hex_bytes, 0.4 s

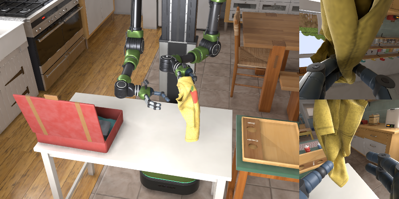R 53 928 1345, 77 13 -62, -63 0 -78, 56, tips 0 -36 145, 12 37 146, -12 35 147. L 175 788 1306, 12 -4 -99, 99 0 12, 0, tips 0 7 146, 12 -6 147, -12 -6 147. Base. Camera 1232, -1 56 83, 100 1 0

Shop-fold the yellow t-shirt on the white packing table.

8B9872A1C8947FC7FF9FD8008038008007EB8018007FF8018027FE804800800800FFF800800800800800800800800800800800800
